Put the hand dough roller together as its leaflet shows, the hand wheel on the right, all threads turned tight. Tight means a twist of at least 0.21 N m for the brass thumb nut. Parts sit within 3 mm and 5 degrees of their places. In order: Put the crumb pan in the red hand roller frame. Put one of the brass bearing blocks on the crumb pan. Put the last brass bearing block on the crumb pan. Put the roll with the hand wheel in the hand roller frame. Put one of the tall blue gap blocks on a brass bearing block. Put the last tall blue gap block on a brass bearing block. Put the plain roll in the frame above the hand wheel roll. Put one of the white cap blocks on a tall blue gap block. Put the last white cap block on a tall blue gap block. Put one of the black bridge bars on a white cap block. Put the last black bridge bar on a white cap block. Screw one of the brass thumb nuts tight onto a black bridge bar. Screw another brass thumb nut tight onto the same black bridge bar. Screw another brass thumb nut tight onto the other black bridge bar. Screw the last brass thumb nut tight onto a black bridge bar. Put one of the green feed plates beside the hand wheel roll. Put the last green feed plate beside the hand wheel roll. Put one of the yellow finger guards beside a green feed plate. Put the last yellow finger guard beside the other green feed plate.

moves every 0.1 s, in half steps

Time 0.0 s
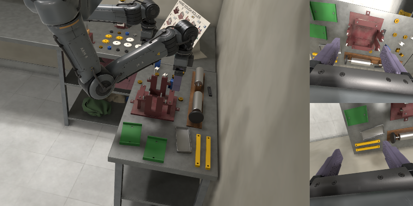C539 R541675502500600500514500599094e469646454 L509687576500600500514500599094e421640571

L500500500500500500460
R496502489 L507496504499496496460
R489502473500502498500 L519490508500490492460
R479506451498504498500 L532484513499480485460
R469510432499504496500 L545476521499472477460
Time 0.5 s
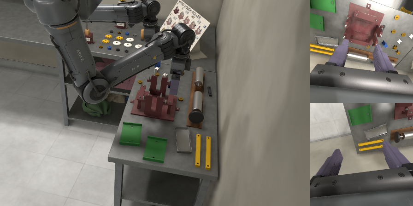C539 R538676495502600500516500599094e466648450 L515684578509600500503500600054e422641568

R462510417499506496500 L556470528500466471462
R459512410499506496500 L565466532504462468500
R460512408499506496500 L565466534506462469500
R458512406499506496500 L555468532506466471500
R458512406499506496500 L544474525507474477500
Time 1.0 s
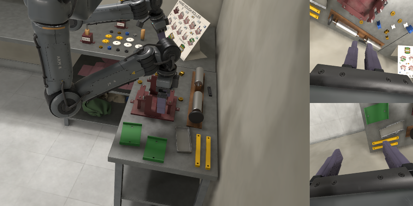C539 R527679472506600499521500598094e447651434 L529676586533594509472500596020e427644564

R460512406497508495500 L531482517505482485500
R460512408497508495500 L518490512504488491500
R458512406497506495500
R458512406499506494500
R458512406499506494500
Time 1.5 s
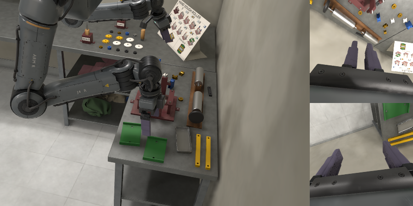C539 R515682443511599498528499596094e424648428 L534673588539591515463500593020e428643571

R460512408497506495500
R460512408497506495500
R462510408497506495500
R464512417497508495500
R473510433
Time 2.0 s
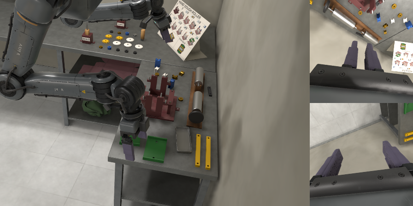C539 R504685419516599495533500594094e410644443 L534673588539591515463500593020e428643571

R479506453498504498500
R489504473
R496502491
hold
hold
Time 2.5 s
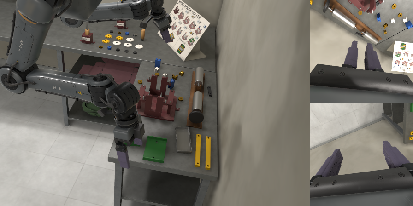C539 R502686414516598494534500594094e410643450 L534673589539591515463500593020e428643571

L500502498
L506510489499494504500
L508516481497490505500
L504512491499492504500e506494540
Le492498488
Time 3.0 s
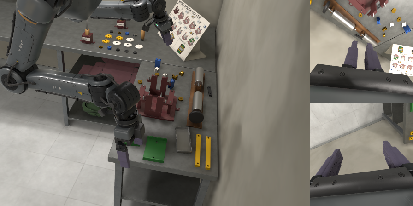C539 R502686414516598494535500594094e410643450 L535676586536592517458500591020e429642583

Le487502465
Le488504459
Le492504460
hold
Le499504463
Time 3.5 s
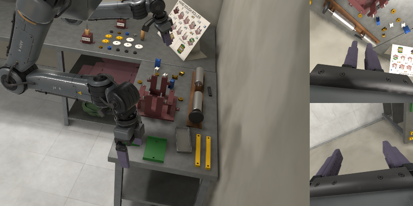C539 R502686414516598494535500594094e410644450 L535676586536592517458500591020e427643575

hold
R500500498 L500500498e504504460
Le509506455
Le510506459
Le513506466
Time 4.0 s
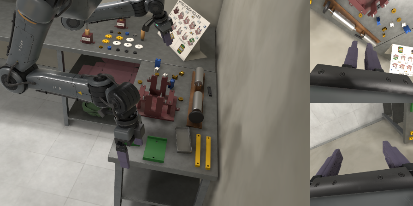C539 R502686414516598494535500594094e410643450 L535676586536592517458500591020e428644565

L504510489498496502540e517508497
L514530464494484507540
L521546447493474513540
L522554441492470517540
L524556433489468514540
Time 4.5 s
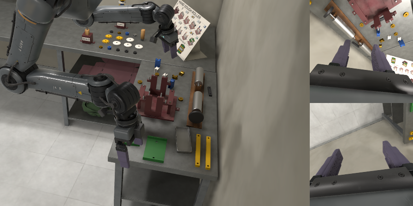C539 R502686414516598494535500594094e410644450 L540686574523596517441500581057e438646579

L525556430487468514538
L524554431487468514500
L527554430487468512500
L527554430487468512500
L526554432485468511500
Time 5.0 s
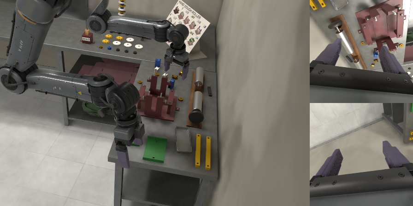C539 R502686414516598494535500594094e410643450 L547702555507599511419499558088e455650574

L527554430484468509500
L527554430484468507500
L529554430484468507500
L529554430484468507500
L529552430483468505500
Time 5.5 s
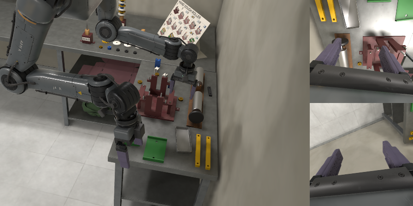C539 R502686414516598494535500594094e410643450 L555717536498600496405499530088e467651559

L529552430483468503500
L529552430483470503500
L529548437484472501500e539488459
L525538448487476502500
L518528463490482500500
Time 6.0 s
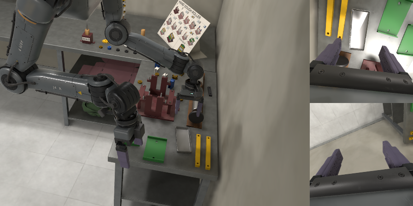C539 R502686414516598494535500594094e410643450 L562729520498598482400499506088e478648547

L511516476494488499500
L502508490
hold
hold
hold
R500508500e498508498 L500508502e500508500
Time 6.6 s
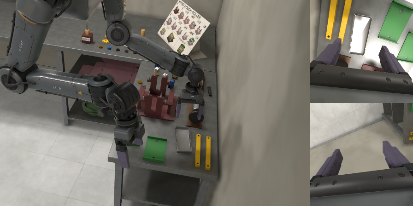C539 R502686414516598494535500594094e410643450 L563731516500598480400500501088e480647544

R500524500e498524498 L500524502e500524500
R500540500e500538502 L500540500e502536498
R500548500e501542506 L500548500e504540499
R500546500e501540504 L500546500e502540500
R500544500e500540502 L500544500e502540500
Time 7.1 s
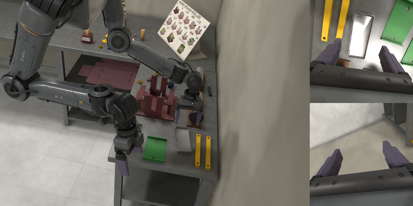C539 R502696414516598494535500594094e411652451 L563742517500598480400500501088e480656544

R500540500e498540500 L500540500e500540500
R500530500e497540493 L500528500e496542499
Re498526491 L500512500e494528501
hold
hold
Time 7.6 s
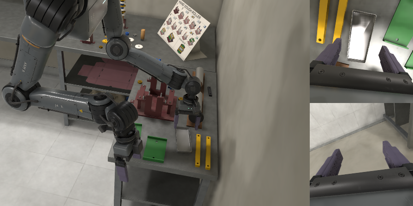C539 R502702414516598494535500594094e410660450 L563748517500598480400500501088e479664544

hold
hold
L500516500498500500500
L502532500
L502546500
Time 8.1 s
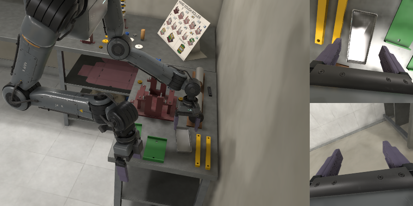C539 R502702414516598494535500594094e410660450 L563752517500598479400500501088e481663544

L502554500500498500500
L500548500
L500534500
L498518500
hold
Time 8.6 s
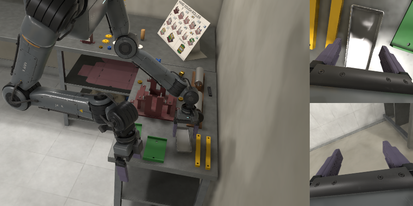C539 R502702414516598494535500594094e410660450 L564762517500598479400500500088e488661545

hold
L500500500
L502502500
L502512500
L502522500
